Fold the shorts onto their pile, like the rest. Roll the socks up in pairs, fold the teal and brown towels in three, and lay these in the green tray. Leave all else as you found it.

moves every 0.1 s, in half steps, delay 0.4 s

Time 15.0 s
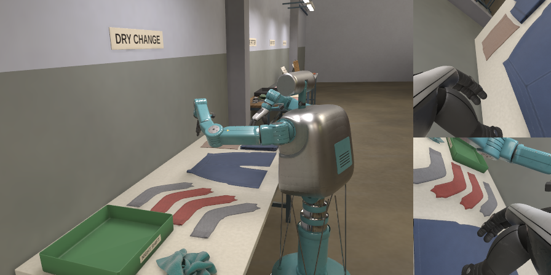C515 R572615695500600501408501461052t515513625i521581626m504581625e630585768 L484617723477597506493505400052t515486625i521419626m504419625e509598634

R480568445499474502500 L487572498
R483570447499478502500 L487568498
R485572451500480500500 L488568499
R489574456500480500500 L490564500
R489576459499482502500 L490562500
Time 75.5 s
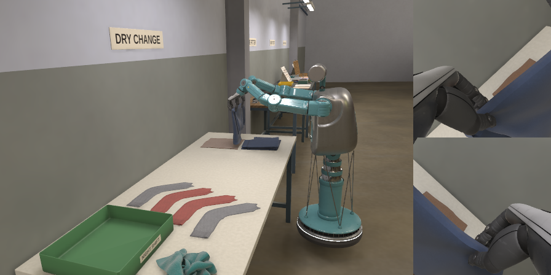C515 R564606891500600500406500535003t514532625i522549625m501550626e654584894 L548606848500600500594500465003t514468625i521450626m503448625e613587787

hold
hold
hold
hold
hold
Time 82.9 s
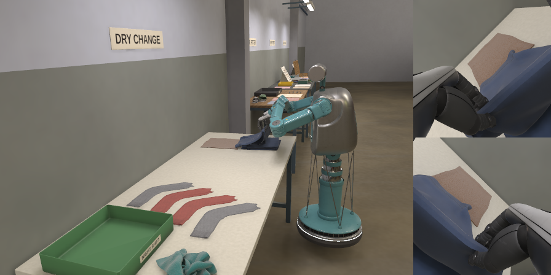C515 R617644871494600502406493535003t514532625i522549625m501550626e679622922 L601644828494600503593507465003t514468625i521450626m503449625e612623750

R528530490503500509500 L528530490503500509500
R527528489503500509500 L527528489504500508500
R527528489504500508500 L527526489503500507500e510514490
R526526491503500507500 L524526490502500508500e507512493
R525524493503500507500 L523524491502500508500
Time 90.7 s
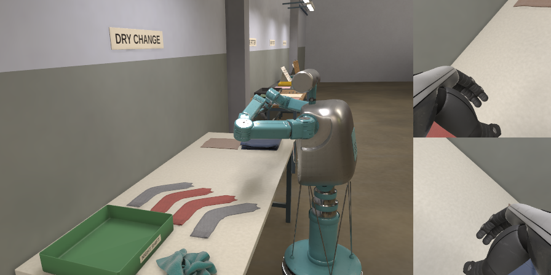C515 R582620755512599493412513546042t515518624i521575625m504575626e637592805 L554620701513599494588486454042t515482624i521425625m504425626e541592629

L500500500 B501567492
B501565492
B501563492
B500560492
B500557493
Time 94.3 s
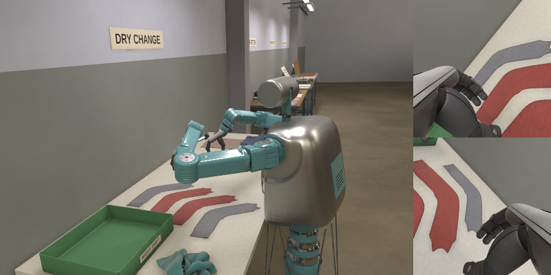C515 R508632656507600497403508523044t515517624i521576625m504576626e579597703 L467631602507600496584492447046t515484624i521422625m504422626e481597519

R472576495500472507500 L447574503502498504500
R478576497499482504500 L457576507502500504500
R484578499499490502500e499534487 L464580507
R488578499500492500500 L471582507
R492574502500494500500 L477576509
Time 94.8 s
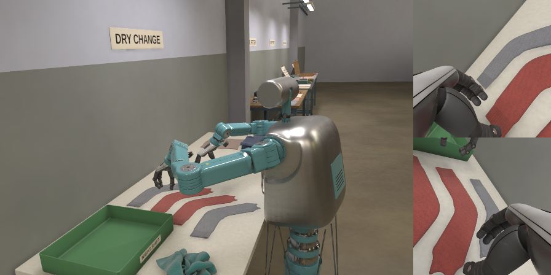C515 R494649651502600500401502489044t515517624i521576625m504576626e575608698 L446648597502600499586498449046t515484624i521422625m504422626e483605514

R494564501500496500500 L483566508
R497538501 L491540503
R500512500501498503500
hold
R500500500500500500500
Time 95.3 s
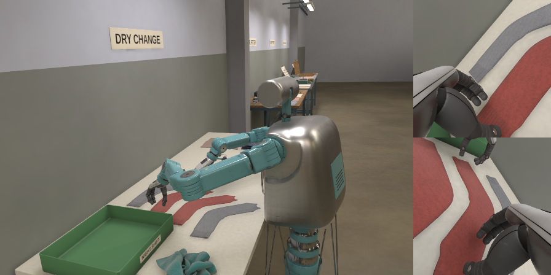C515 R490670651501600500402501478044t515517624i521576625m504576626e575618695 L437669598500600499586499449046t515484624i521422625m504422626e483613518

R500500500
hold
R500500500 L500502500
R499504502 L500504500
R500506500 L500506500
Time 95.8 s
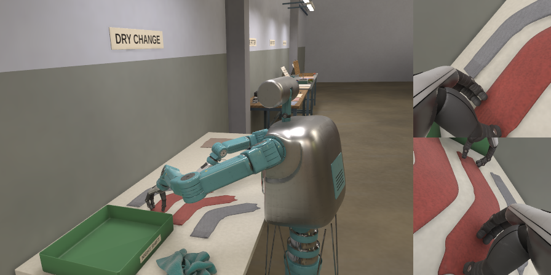C515 R489674651500600500403500477044t515517624i521576625m504576626e575621694 L435674599500600500586500449046t515484624i521422625m504422626e484615519

R500506500 L500506500
R500506500
R500506500 L499502502
R500506500 L499502502
R500506500 L502502501
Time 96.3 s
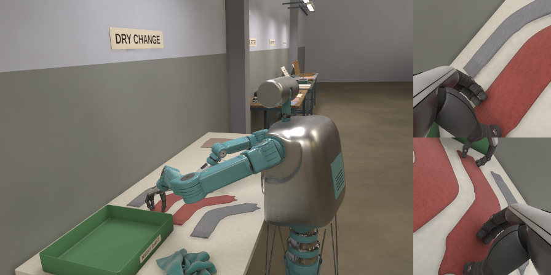C515 R489675651500600500403500477044t515517624i521576625m504576626e575621694 L435675599500600500586500449046t515484624i521422625m504422626e484615519

R501506498 L502502501
R501506498 L500502500
hold
hold
hold
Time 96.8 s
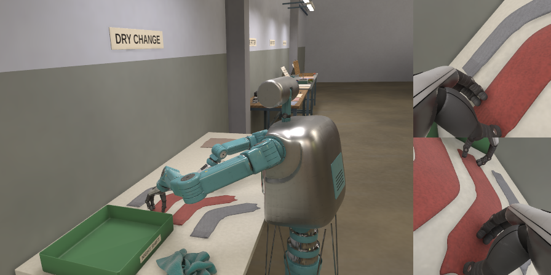C515 R489677651500600500403500477044t515517624i521576625m504576626e575622694 L435676599500600500586500449046t515484624i521422625m504422626e484616520

R500506500t500505500i500496500m500495500 L500502500t500495500i500505500m500505500
R497506501
R496506499t500505500i500496500m500495500 L500504500t500495500i500505500m500505500
R494506498t500505500i500496500m500495500 Lt500496500i500505500m500505500
R494506498i500496500m500495500 L500504500t500496500i500505500m500505500
R494506498t500504500i500496500m500495500 Lt500496500i500505500m500505500
R496506499t500505500i500496500m500495500 Lt500496500i500505500m500505500
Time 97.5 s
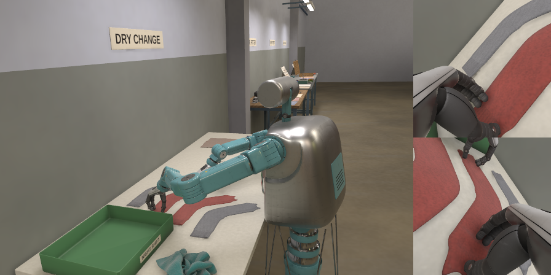C515 R489677651500600500403500477037t515520624i521573625m504572625e575622693 L435676599500600500586500449038t515480624i521426625m504426625e484616520

R496506499t500505500i500496500m500495500 L500506500t500496500i500505500m500505500
R494506498t500505500i500496500m500495500 Lt500496500i500505500m500505500
R493506500t500505500i500496500m500495500 Lt500495500i500505500m500505500
R493506500t500505500i500497500m500495500 Lt500495500i500505500m500505500
R494506498t500505500i500497501m500495500 Lt500495500i500505500m500505500
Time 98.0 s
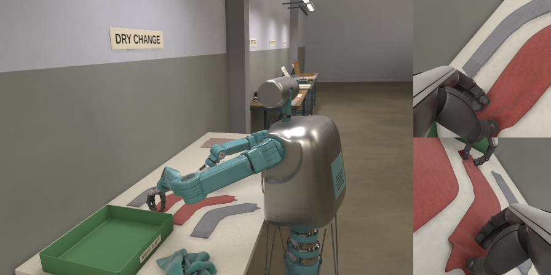C515 R487677650500600500403500477025t515526625i521566625m504565625e574622692 L435676599500600500586500449026t515475624i521433625m504434625e484616520

R494506498t500506500i500497501m500495500 Lt500495500i500505500m500505500
R494506501t500506499i500496500m500495500 L501504498t500495500i500505500m500505500
R494506501t500506500i500495500m500495500 Lt500495500i500505500m500505500
R494506498t500505500i500495500m500495500 Lt499494500i500506500m500505500
R496506499t500505500i500496500m500495500 Lt499494500i500506500m500505500
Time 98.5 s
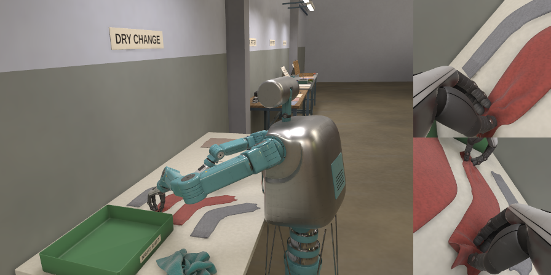C515 R486677650500600500403500477013t515531625i521560625m504558625e572622691 L435676599500600500586500449013t516469625i521440625m504441625e484616520

Rt500507499i500495500m500495500 L498506499t499493499i500506499m500506499
Rt500503499i500495500m500494500 Lt500491499i500507498m500506499
Ri500494499m500499499 Lt500491497i499506498m500503498
Rt501510497m500497498 Lt501484495i499510497m500504498
Rt501517495i499493497m500496497 Lt501478492i498514494m501506496
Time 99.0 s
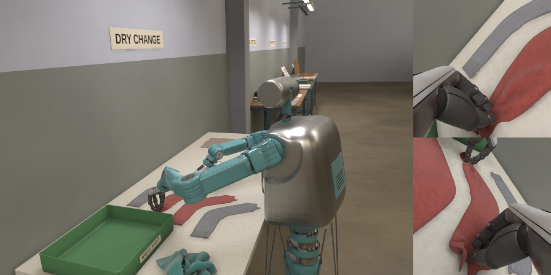C515 R484677649500600500403500477001t515536625i521553626m504552626e571622690 L436676599500600500586500449001t515464626i521447626m504448626e484616520

Rt502522493i499490496m501493497 L500506500
Rt502522493
Lm500506497
Ri499489495 Lt501478492
hold
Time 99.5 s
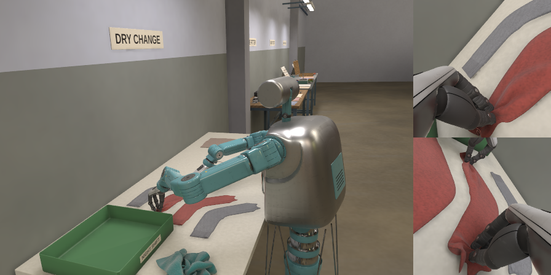C515 R484677649500600500403500477000t515536625i521550626m504550626e571622690 L435676599500600500586500449000t516464626i522449626m504449626e484616520

R500500500 L500498500
R500486500 L501486498
R501470498 L501470498500498500500
R505456496 L503458495
R508454496 L506458495
R507456493 L507458493
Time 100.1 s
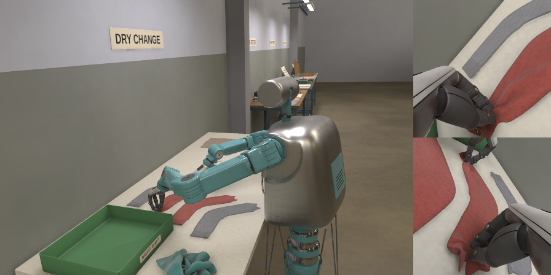C515 R484676649500600500403500477000t516538625i523551626m505550626e571622690 L436676599500600500586500449000t516463626i522448626m504449625e484616520

R511458488 L511460491
R519462484501502498500 L517462485500502500500
R525466478 L522464481
R527468475500502500500 L526468479
R530474474 L526474479501502498500
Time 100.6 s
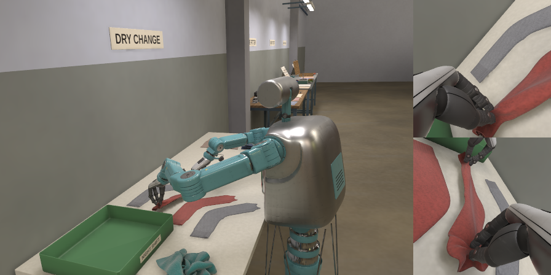C515 R486665648500600500403500477000t516538625i523551626m505550626e571617692 L437665598500600500586500449000t516463626i522448626m504450625e484612517

R529480476498502499500e503488507 L525480481
R520488482 L519486486
R508494491 L509494494
L501500498
hold
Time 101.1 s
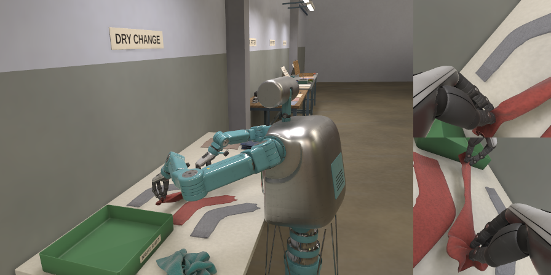C515 R493657642500600500402500478000t516538625i523551626m505550626e572614694 L443657593500600500586500448000t516463626i522448626m504450625e485609510

hold
hold
hold
hold
R509502494 L508500496
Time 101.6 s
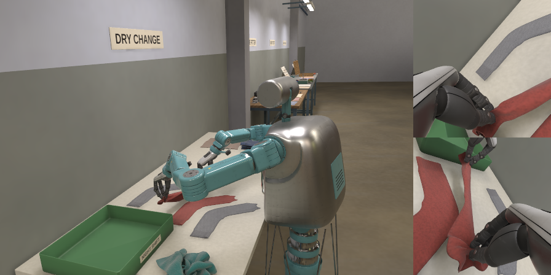C515 R495656640500600500402500479000t516538625i523551626m505550626e572613695 L445656591500600500585500448000t516463626i522448626m504450625e486608508

R517502490 L516500491
R523500487 L521500488
R525500485 L522500486
R526500484 L522502486
R527502482 L522502486
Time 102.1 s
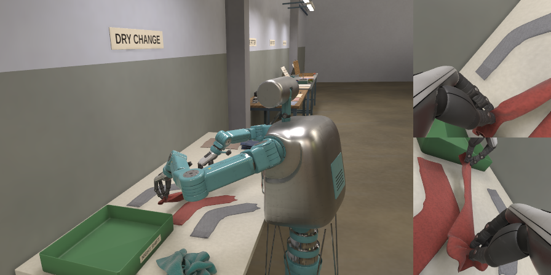C515 R496656640501600500402500479000t516538625i523551626m505550626e572613695 L446656591500600500585500448000t516463626i522448626m504450625e486607507

R525502481 L523502484
R525502481 L523502484497502501500
R525502478 L519508484
R525506478 L519514484500502500500
R522514479 L517522482
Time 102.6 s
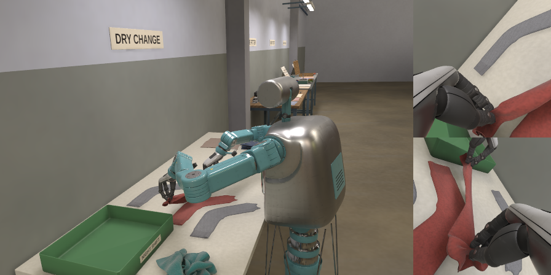C515 R502656636500600500402500479000t516538625i523551626m505550626e574614696 L451656588500600500585500448000t516463626i522448626m504450625e489607503

R519524479 L514528483
R516530480502502501500 L511530484500502500500
R515534481 L513530485
R514532483e500516493 L511528488
R513530485e502514494 L510528490
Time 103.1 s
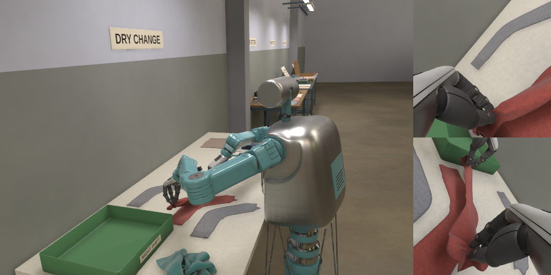C515 R509658630500600500402500479000t516538625i523551626m505550626e574617695 L457659583500600500585500447000t516463626i522448626m504450625e492606498

R511528488e502516494 L508528491
R510528490e503518495 L508526491
R508528491e503516495 L506524492
R506526492 L505522493
R505524493 L505522493
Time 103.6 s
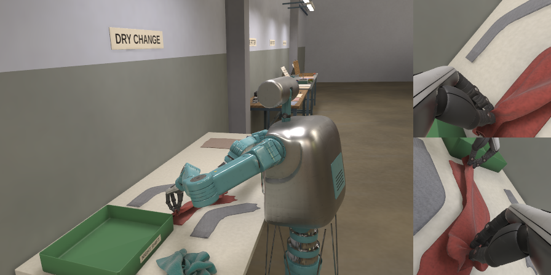C515 R512666625500600500402500480000t516538625i523551626m505550626e575622693 L460667579500600500584500446000t516463626i522448626m504450625e494607495

R505522496 L503518495
R503512499 L501512498
L500504500
hold
hold
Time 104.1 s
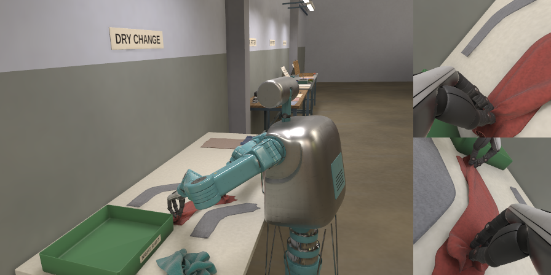C515 R514673623500600500402500480000t516538625i523551626m505550626e575626691 L461673577500600500584500446000t516463626i522448626m504450625e495609494

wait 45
R503500499 L500498500
R504498498498502499500t500512495i498496498m499500498 L502498501501500498500t501487495i499506498m500499499
R506498499t500495499i500514502m499515501 L502496501t500505499i500489501m500485501
R506498502t499481499i499524501m500528502 Lt499521499i500477499m500475500
R506498502t500477500i499522499m500523500 Lt500524499i499477499m500478500
R506498502t500483500i499514498 L500498500t500518500i499484499m500486500
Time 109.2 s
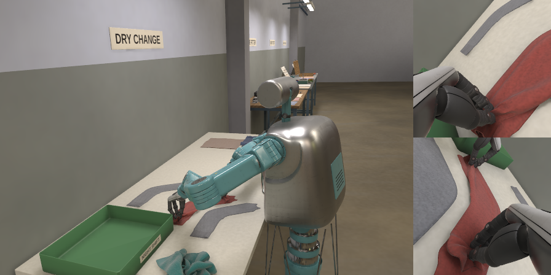C515 R515674623500600500402500480000t516538625i523551626m505550626e576627691 L461674577500600500584500446000t516463626i522448626m504450625e495609494

R506498502t500493500 Lt500507500i500492500m500494500
R506498502i500502500 L498496499
R506498502
R506498502 L500498500
R506498502 L500498500
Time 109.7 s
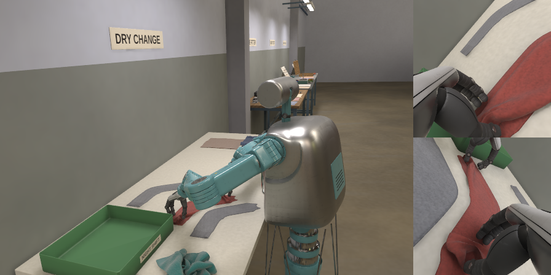C515 R516674623500600500402500481042t515518624i521575625m504576625e577627692 L462673577500600500584500446045t515484624i521424626m504424625e495609493

R506496502
R504496501 L500498500
R504498501 L500498500
R506498502 L500496500
R506498502
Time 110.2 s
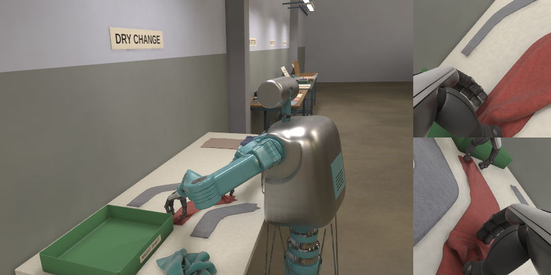C515 R518673624500600500402500481044t515517625i521577625m504576625e578627693 L461673577500600500584500446047t515485625i521422626m504422625e495608493

hold
hold
hold
R499474502 L498476503500502500500e498488499
R496450502 L494454505500504500500e497478498
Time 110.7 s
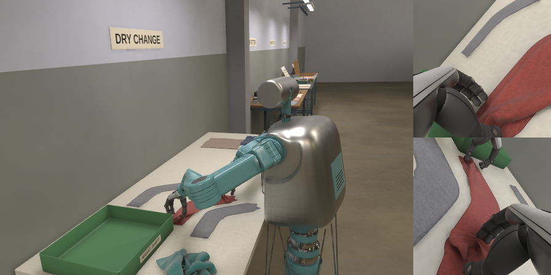C515 R519672624500600500402500481044t515517625i521577625m504576625e579627694 L461672577500600500584500446047t515485625i521422626m504422625e495608493

R491440503 L489442509499504502500
R487446505502498501500 L487446513499506502500
R480460508503498502500 L480460518498508503500
R474476514506498502500 L474476524494510505500
R463486526509500501500e489474502 L465486534492514509500
R452488538511500502500 L455488544490516510500
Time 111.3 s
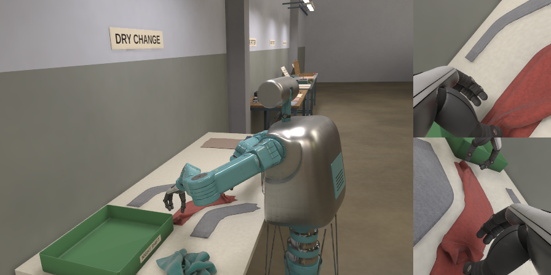C515 R519666624500600500402500481044t515517625i521577625m504576625e577622694 L461666578500600500583500445047t515485625i521422626m504422625e495605493

R443490551511498502500 L445490555489516512500
R434492561512498503500 L438490562489516512500
R425494570512498503500 L432492567488518514500
R422494575512498503500 L427494571488518514500
R421494577512498503500e488476497 L427496571488518514500e473498588
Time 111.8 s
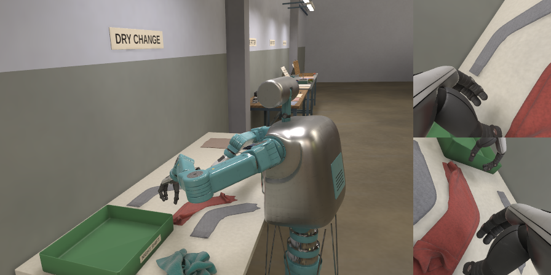C515 R510657630499600506402500480044t515517625i521577625m504576625e573616695 L452657586494600495577501436047t515485625i521422626m504422625e489606501

R423494573512498503500e482476490 L428496569488518514500e479492587
R428496567511500505500e480484486 L433496563488516514500
R432500560511500505500 L438500555489516512500
R441508551508498503500 L444508546493512510500
R449514543506498502500 L451520539
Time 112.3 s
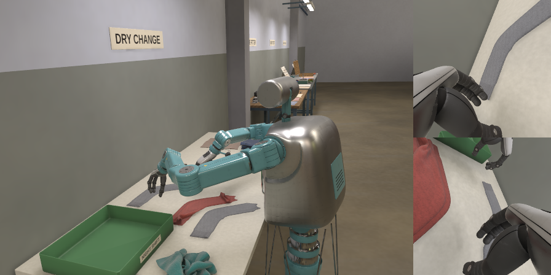C515 R493656647497599516403500478044t515517625i521577625m504576625e571610694 L435656601483598486567501425047t515485625i521422626m504422625e481608523

R456532535 L457536534
R460548531 L460550531
R463558526 L463558526
R468562522 L467560523
R475560519 L472556520
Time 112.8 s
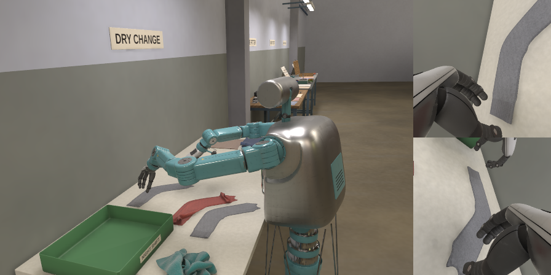C515 R473656665494597524403500476044t515517625i521577625m504576625e565608689 L417657617472594480556499417047t515485625i521422626m504422625e479608543

R477552516 L478550514
R486530510 L487532508
hold
hold
hold
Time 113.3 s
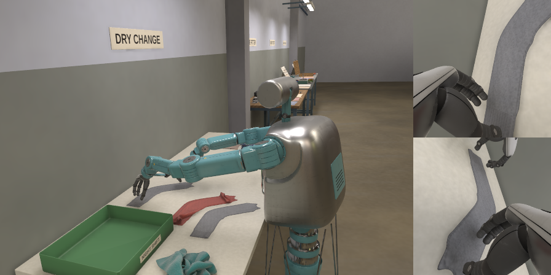C515 R464671672494597525403500476044t515517625i521577625m504576625e560614680 L408671624472594481556499417047t515485625i521422626m504422625e484613562

R503504499500502500500t500504500i500497500m500497500 L496502495t500496500i500504500m500503500
R504504501t500505500i500495500m500495500 L496502492t500494500i500506500m500505500
R506506502t500501500i500498500m500498500 L496504492m500505500
R504506501t500505499i500497499m500499499 L496506495t500495499i500504499m500502499
R504506501t500502500i500498500m500498500 L498506499t500498500i500501500m500501500
